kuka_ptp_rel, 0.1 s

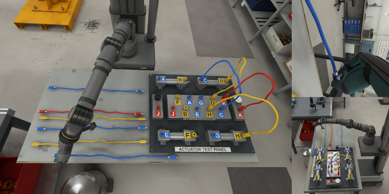R joints 5 64 -18 33 -18 37 -13, 723 -219 892, 4 -68 -73, 100 4 2, 1, tips 13 30 104, 13 51 105, 5 37 53. Torso joints 429. Base. Camera 756 89 1482, -44 5 -89, 0 100 5

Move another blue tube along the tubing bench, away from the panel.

PTP_REL {A1 0.08, A2 0.18, A3 0.06, A4 -0.30, A5 0.04, A6 0.12, A7 -0.07}
GRIP(0.0)
SET_base({forward 0.3, left -27.0, turn_left 0.00})
